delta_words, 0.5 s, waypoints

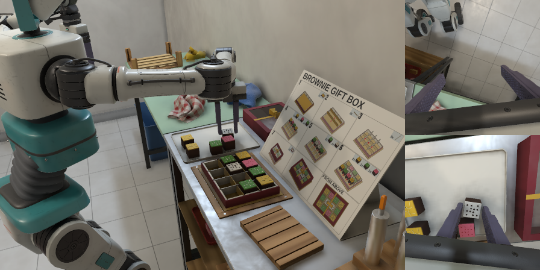R 45 576 1121, 0 100 0, 100 0 6, 44. L -494 383 1351, 0 100 0, -72 0 69, 128. Base. Camera 620, -4 47 88, 100 8 0

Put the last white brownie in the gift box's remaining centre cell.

R left 1 down 2 away 1 tipaway 0 close 6 L right 0
